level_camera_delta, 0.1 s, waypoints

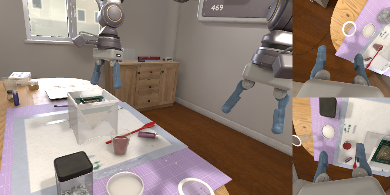R -105 130 502, -4 98 -18, -85 6 52, 72. L 203 124 309, -15 99 -1, -75 -11 65, 72. Base. Camera 1166, 2 31 95, 100 -7 0

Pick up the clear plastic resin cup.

R535553547482505514500 L500500500 B500500500
